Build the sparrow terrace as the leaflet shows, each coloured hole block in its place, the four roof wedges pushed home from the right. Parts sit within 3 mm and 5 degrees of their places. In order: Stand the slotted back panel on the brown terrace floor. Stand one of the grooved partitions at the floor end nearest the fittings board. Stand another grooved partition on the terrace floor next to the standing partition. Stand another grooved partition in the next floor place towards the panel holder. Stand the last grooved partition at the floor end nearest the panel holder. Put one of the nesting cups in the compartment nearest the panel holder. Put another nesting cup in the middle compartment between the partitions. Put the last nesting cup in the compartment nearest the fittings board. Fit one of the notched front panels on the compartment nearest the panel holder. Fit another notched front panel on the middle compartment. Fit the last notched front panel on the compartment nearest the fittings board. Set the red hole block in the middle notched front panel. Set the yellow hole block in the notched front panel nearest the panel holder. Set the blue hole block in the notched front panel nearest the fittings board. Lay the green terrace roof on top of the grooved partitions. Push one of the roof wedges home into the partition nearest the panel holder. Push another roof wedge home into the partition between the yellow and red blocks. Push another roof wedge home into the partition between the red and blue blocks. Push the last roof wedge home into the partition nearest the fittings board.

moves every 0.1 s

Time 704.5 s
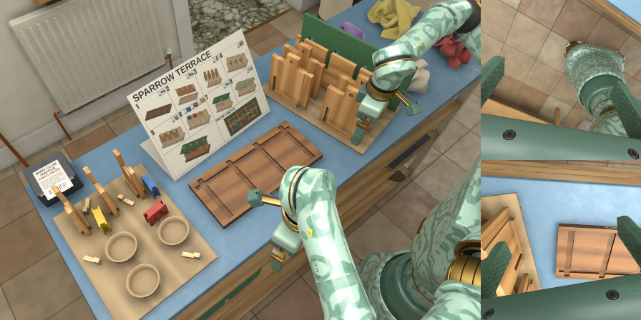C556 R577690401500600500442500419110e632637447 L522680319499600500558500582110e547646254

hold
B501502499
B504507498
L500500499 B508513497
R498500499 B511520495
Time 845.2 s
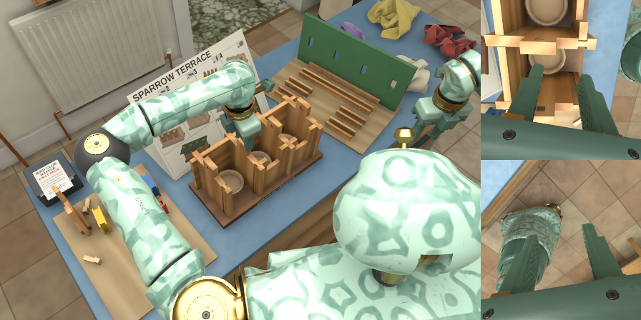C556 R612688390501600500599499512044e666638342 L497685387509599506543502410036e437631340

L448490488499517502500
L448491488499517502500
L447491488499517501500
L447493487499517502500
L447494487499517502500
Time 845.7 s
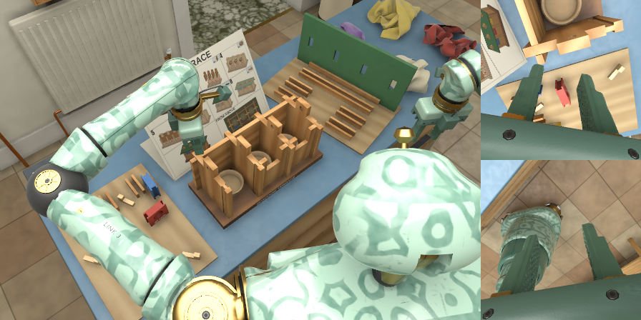C556 R612688390501600500599499512044e666638342 L469681381507600503512502401036e422633325

L447497488500517502500
L447500488500517502500
L447503488500517502500e485507472
L447506488499517502500
L448510488500516502500
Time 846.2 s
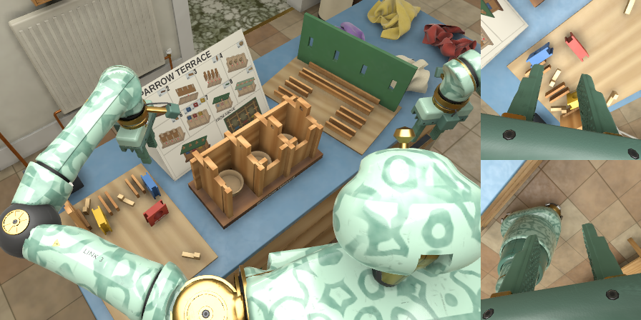C556 R612688390501600501599499512044e666637342 L440682375505600500480501402036e412638310

L449513488500516502500
L450516488500517502500
L451518489500517502500
L451519489501516501500
L451518489501516501500
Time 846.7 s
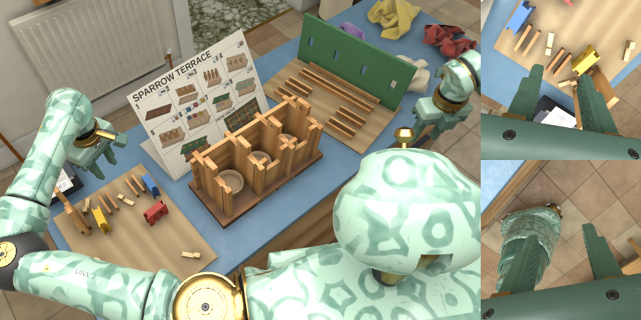C556 R612688390501600500599499512044e666637342 L413691370503600500452501412036e408644299

L451518489501517502500
L452519489501517502500
L453518489501516502500
L456517490501515502500
L462515492501513502500
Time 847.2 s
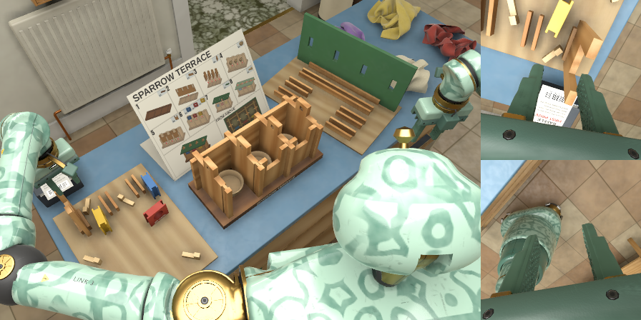C556 R612688390501600501599499512044e666637342 L388701364501600500428501430036e407648294

L470513494501510501500
L481513497501506501500
L492512499500503501500
L498507500
hold
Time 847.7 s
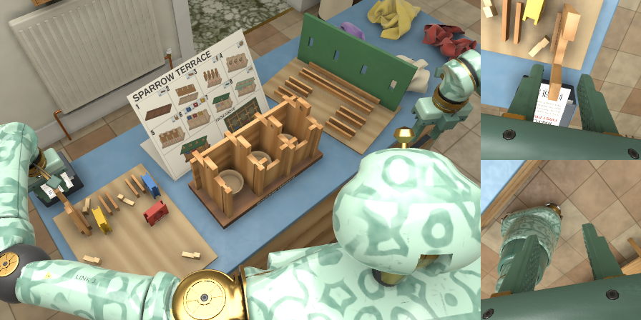C556 R612688390501600500599499512044e666637342 L381706363500600500423500436036e408650296

L500500500
hold
L500501500
L500507500
L501514500e500499501
L501521500e501502500
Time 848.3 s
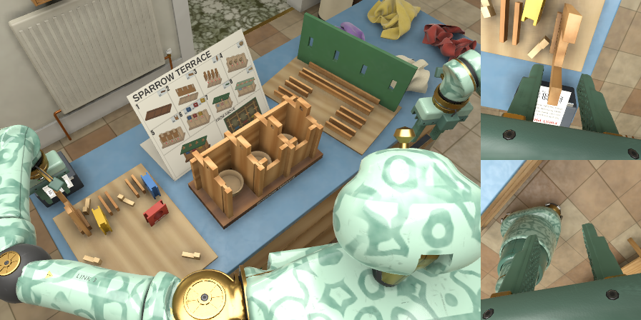C556 R612688390501600500599499512044e666638342 L381710363500600500423500436036e408650296

L500525500
L500528499
L500527499
L501524500
L501520500
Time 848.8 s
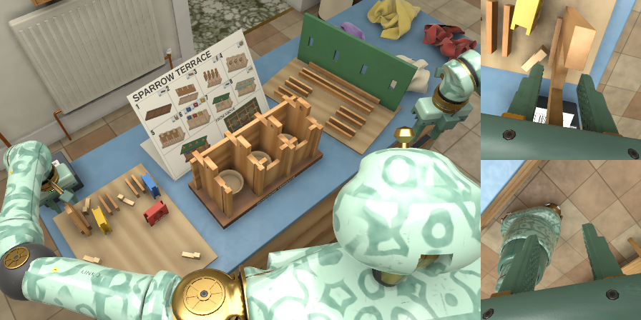C556 R612688390501600500599499512044e666637342 L381724363500600500423500436036e408654298

L500515499
L500510500
L500505500
hold
hold
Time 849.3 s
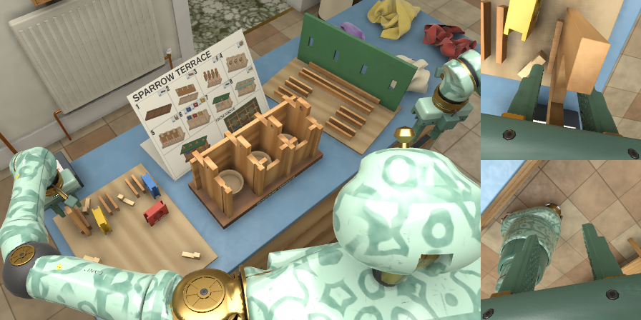C556 R612688390501600500599499512044e666637342 L381729363500600500423500436036e409656299

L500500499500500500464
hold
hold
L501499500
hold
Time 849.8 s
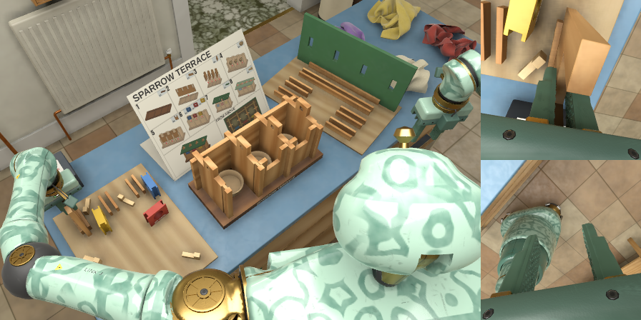C556 R612688390501600500599499512044e666637342 L381729363500600500423500436011e409656299

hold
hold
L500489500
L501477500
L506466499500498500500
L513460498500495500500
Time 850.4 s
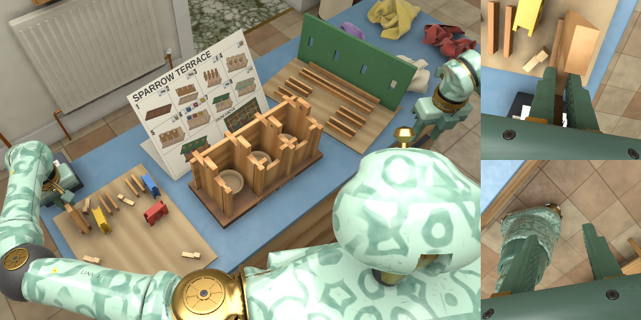C556 R612688390501600500599499512044e666637342 L382721363500600501424500436012e408653296

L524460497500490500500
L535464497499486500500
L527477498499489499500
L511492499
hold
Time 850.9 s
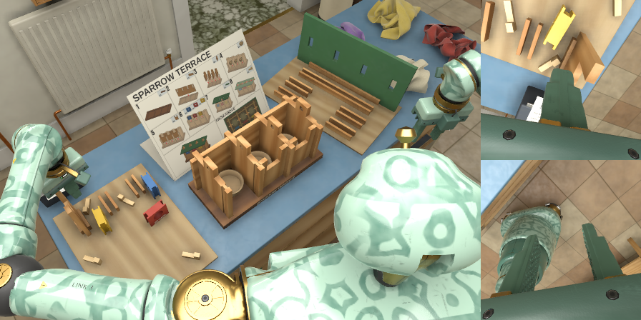C556 R612688390501600500599499512044e666637342 L394706362500600501435500424000e407649291

L499500500500500500500
L498498500500501500536
L490496500500505500500
L480495501500510501500
L473496502499512501500
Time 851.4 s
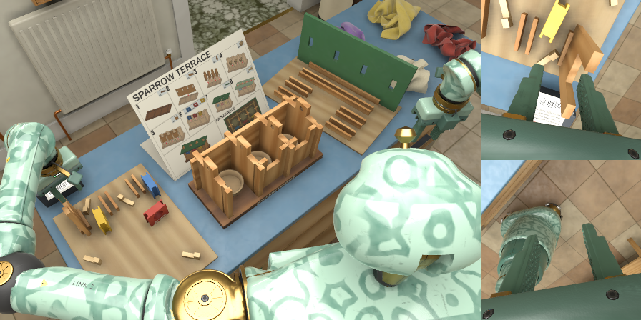C556 R612688390501600501599499512044e666637342 L389705363499600500430500429036e407649292

L473498502499512501500
L482504501500509501500
L491508500
hold
L499501500
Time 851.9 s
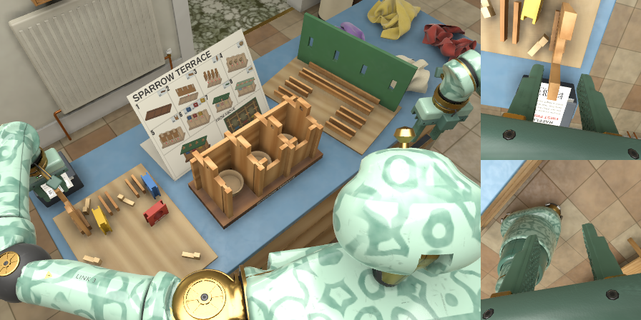C556 R612688390501600501599499512044e666637342 L381706363498600500421499438036e408650296

L500500500500500500500
hold
hold
hold
hold
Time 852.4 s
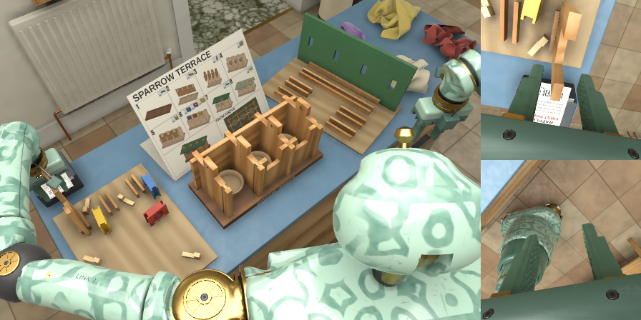C556 R612688390501600500599499512044e666637342 L380707363498600500421499439036e408650296

hold
hold
hold
hold
L501510500
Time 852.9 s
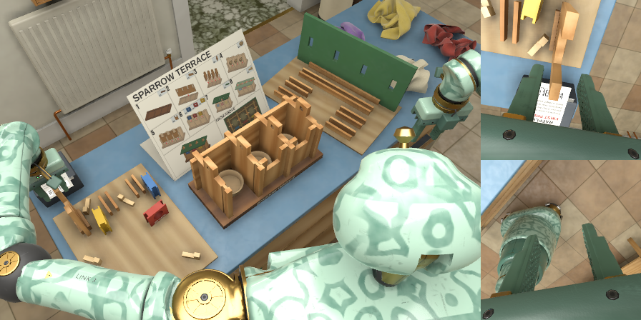C556 R612688390501600500599499512044e666637342 L380707363498600500421499438036e408650296

L501521500
L501529499
L501532499500499500500
L501532500
L501529500500499500500
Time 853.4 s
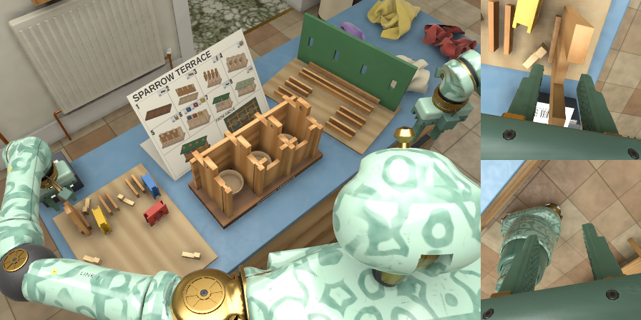C556 R612688390501600501599499512044e666637342 L381722364499600499422499438036e408655298

L501522500
L500515500501499500500
L500507500
L500502499
hold
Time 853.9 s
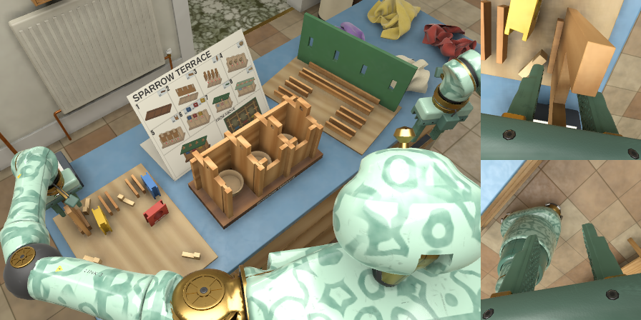C556 R612688390501600501599499512044e666637342 L381729364499600500423499437036e409657299

L500499499500500500464
hold
hold
hold
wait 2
L501489500
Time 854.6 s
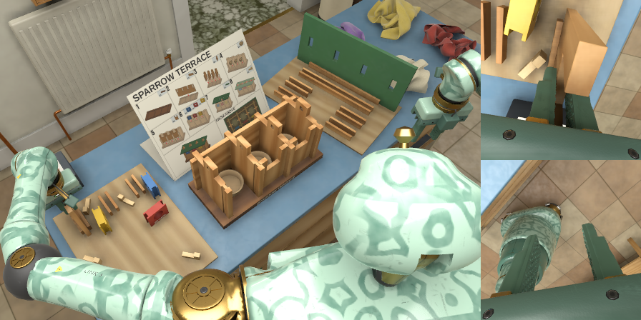C556 R612688390501600500599499512044e666637342 L381729364499600500423499437011e409657298

L502478500500501500500
L507467499500502500500
L514461497500505500500
L527462494500510500500
L539467491500514499500
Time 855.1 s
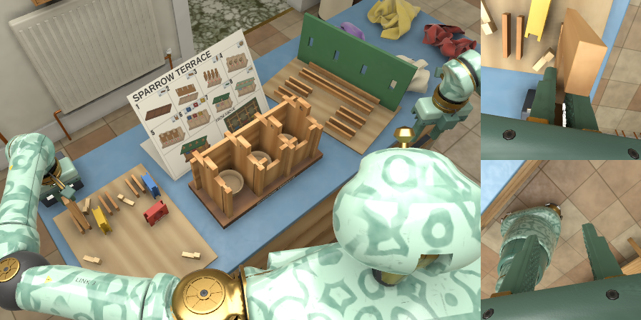C556 R612688390501600500599499512044e666637342 L388713362498600501418499443011e407651292

L545471490500517499500
L547472490499518499500
L547473490499517499500
L547473491499517499500
L548473491500518499500
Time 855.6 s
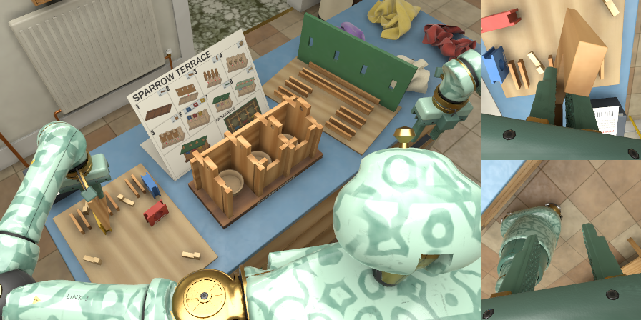C556 R612688390501600500599499512044e666637342 L412698357498600501404499472011e406647284

L548474490500518499500
L548473490499518499500
L548473490499518499500e500493511
L548474491499518499500e501493515
L548475493500518499500e502492520
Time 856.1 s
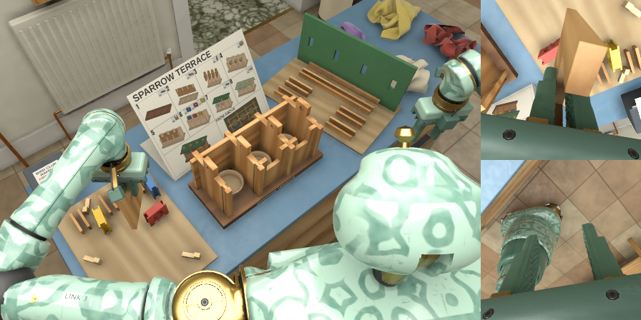C556 R612688390501600500599499512044e666637342 L437683352499600501400499504011e406645288

L549478497500518500500
L550482501499519500500
L550488507499520499500
L550493513499519499500
L549498519500519499500
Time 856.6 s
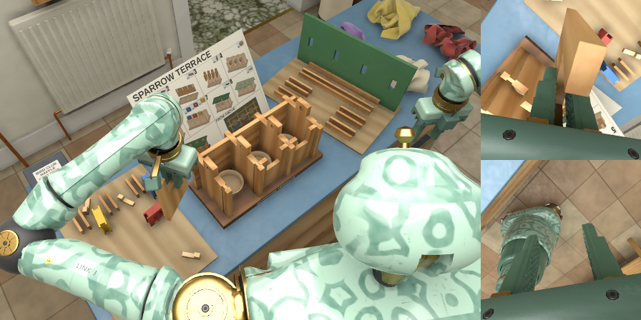C556 R612688390501600501599499512044e666637342 L463676353499600501408499538011e411641307

L548503524500519499500
L546508529500519499500
L544511531500518499500
L541512531501517499500
L538512529501516500500
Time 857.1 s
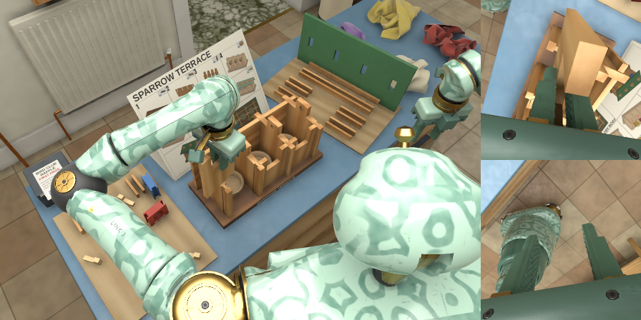C556 R612688390501600501599499512044e666637342 L487680368500600501426499567011e427644333

L534510525501514500500
L528509520500511499500
L518511513500507499500
L508512506
L502508502501501500500
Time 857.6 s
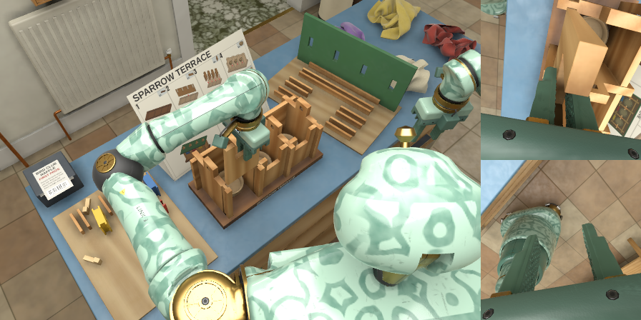C556 R612688390501600500599499512044e666637342 L499686377500600500438499579011e439650343

hold
hold
hold
L500502499
L499504499500500499500
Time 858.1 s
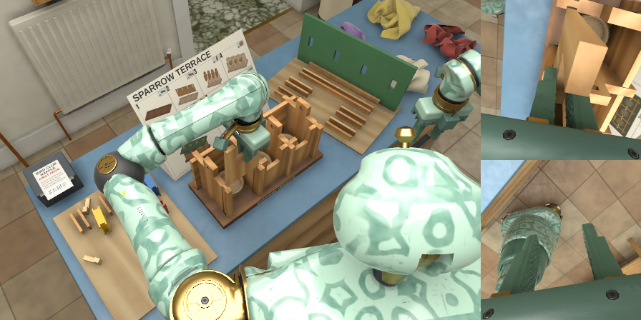C556 R612688390501600500599499512044e666637342 L500687377500600501438499579011e439651343

L499504500
L499504500
L500504499
L500504499
hold
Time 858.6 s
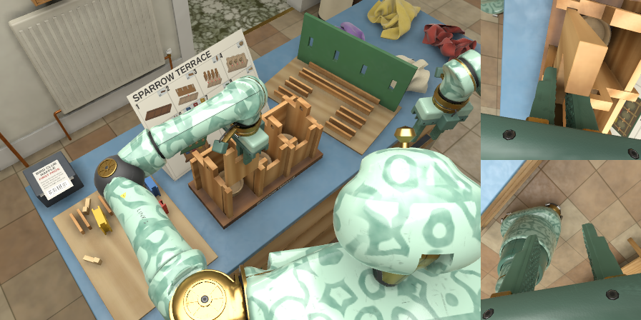C556 R612688390501600500599499512044e666637342 L499690378501600501438500579011e438653342

hold
hold
L500508499
L500517499
L500525500
L500529500
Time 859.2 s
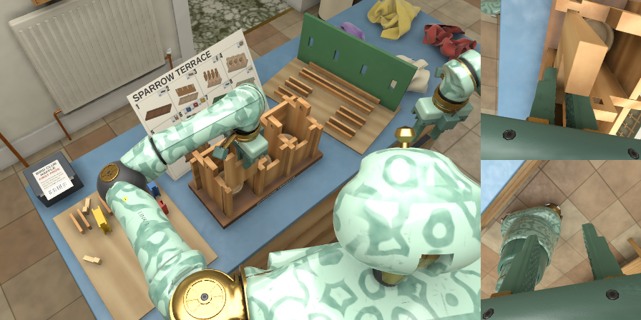C556 R612688390501600500599499512044e666637342 L499696378500600501438499579011e438659341

L500531499
L500532499
L500532499
L500531500
L500529500
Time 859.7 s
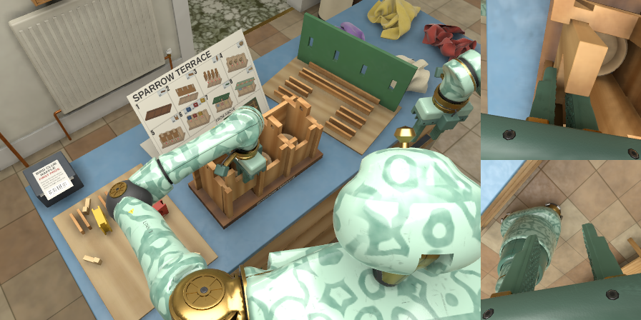C556 R612688390501600501599499512044e666637342 L499714378500600501438500579011e440672338

L500527500
L500521499
L500515499
L500510500
L500507500
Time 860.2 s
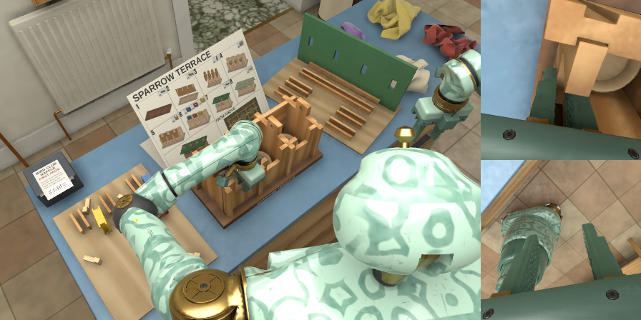C556 R612688390501600501599499512044e666637342 L499725378501600501438500579011e441680335

L500503500
L500501499
hold
hold
L500501499499500500525
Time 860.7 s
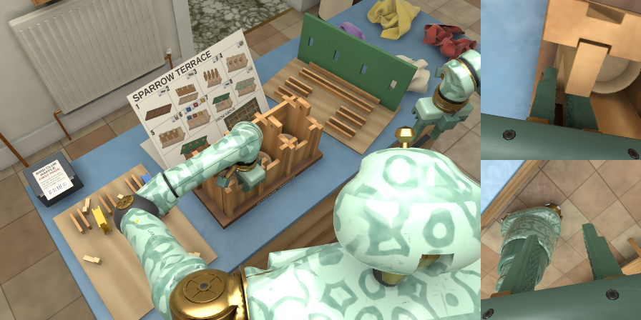C556 R612688390501600500599499512044e666637342 L499725378500600501438499579011e441680335

hold
L500500499500500500500
hold
hold
hold
L500490500e500497502
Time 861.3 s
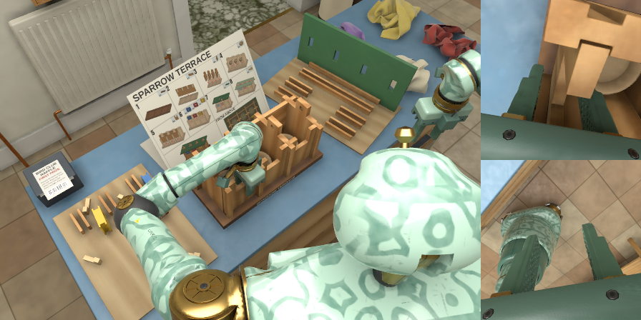C556 R612688390501600500599499512044e666637342 L499726378500600501438500579036e441680335

L500478500
L500466500
L500458498500500500510
L498455495500496500500
L497457490499490500500
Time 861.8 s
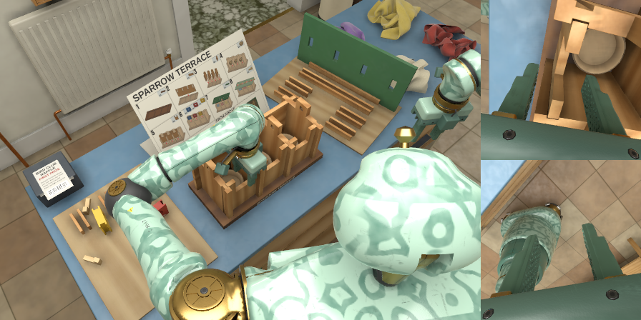C556 R612688390501600500599499512044e666637342 L499707377500600501437499577046e438667339

L493469483499481500500
L490482476500474500500
L488492472500470500500
L488497472499469500500
L488500473499470500500
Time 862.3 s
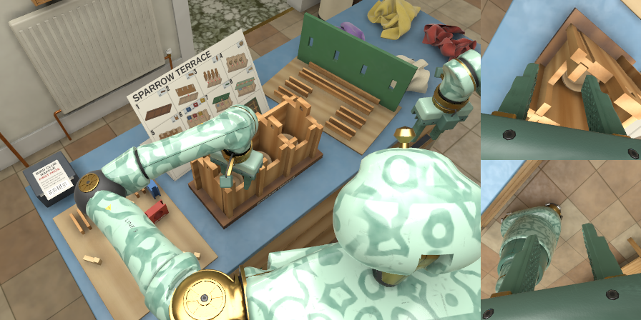C556 R612688390501600500599499512044e666637342 L494698365500600501409500541046e429655334

L488501474499470500500
L487502477499470500500
L485503480500470500500
L484504485500470500500
L483506488499470500500e487500481
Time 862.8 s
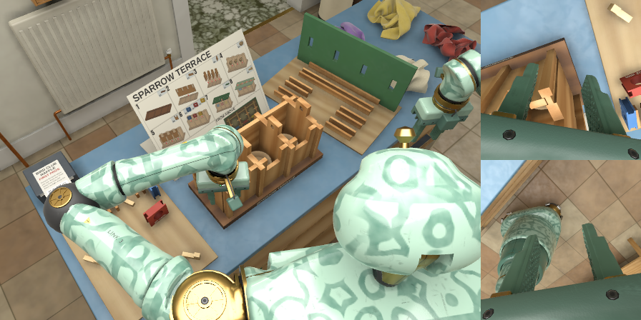C556 R612688390501600500599499512044e666637342 L486700354500600501401500486046e420651324

L481507492499470500500
L480508495500470500500
L479510499500470500500
L478511503500470500500
L476512506500471500500
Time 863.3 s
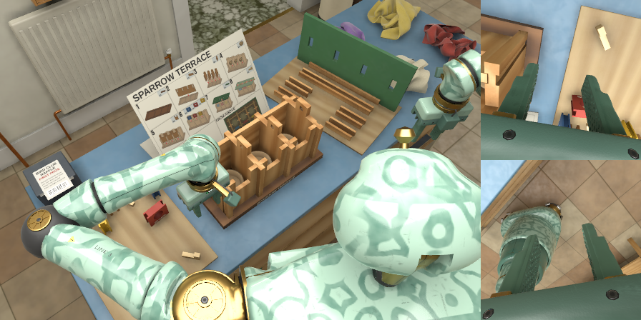C556 R612688390501600501599499512044e666637342 L475705352500600501424501434046e414651313

L475513507500471500500
L475513508500470500500
L475512508500470501500
L475512508500471501500
L476513508500471500500
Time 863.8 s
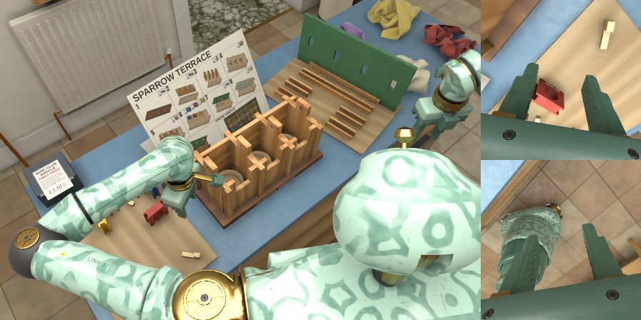C556 R612688390501600501599499512044e666637342 L462712357500600501471501404046e410652305

L475513508500470500500
L475513508500470500500
L476513508500470500500
L476512508501471500500
L475512508501471501500
